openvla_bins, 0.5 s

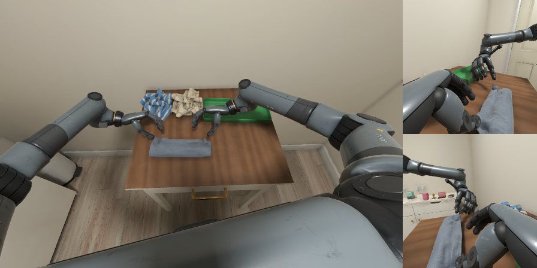R 4 -22 690, -48 84 26, -86 -50 4, 55, tips 17 11 124, 27 83 125, 6 83 125, -16 82 121. L -194 -10 688, 65 68 35, -68 72 -15, 29, tips 16 -24 123, 26 -70 125, 6 -70 124, -15 -70 121. Base. Head -13 56. Camera 1437, 0 -55 -83

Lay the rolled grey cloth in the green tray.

136 125 121 147 185 143 199 128 124 128 128 131 128 128 131 128 128 132 128 114 123 121 139 77 128 78 128 128 128 128 128 128 128 128 128 128 128 128 128 128 128 128 128
